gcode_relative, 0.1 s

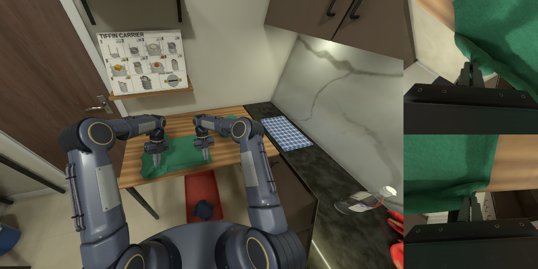R 506 -89 56, -51 -8 -86, 15 -99 0, 3. L 468 180 106, -46 15 -88, 47 -80 -38, 5. Base. Head -7 46. Camera 54 -10 724, 69 -8 -72, -12 -99 0

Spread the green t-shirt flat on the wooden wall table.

T1 G91 G1 X2.3 Y0.6 Z-0.5 A-0.3 B1.0 C0.0 S0.0
T2 G91 G1 X6.7 Y1.1 Z-2.9 A-0.1 B1.9 C0.0 S6.8
